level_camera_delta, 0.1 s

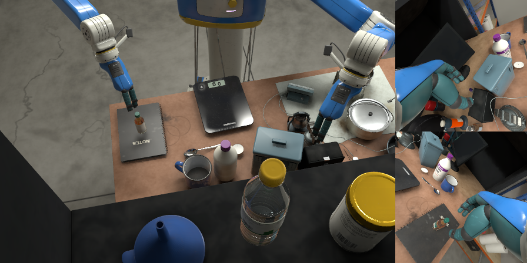R -258 975 735, -1 100 0, 42 0 -91, 49, tips 15 15 124, 21 79 126, 4 79 125. L 287 906 577, 0 100 1, 54 0 84, 53, tips 15 -15 124, 21 -82 125, 4 -84 125. Base. Camera 1154, -4 85 53, 100 5 0

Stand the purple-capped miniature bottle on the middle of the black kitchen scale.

R478481518500500500500t500500500i500500500m500500500 L497513469499520500502t500504500i500499500m500502500 B500500500
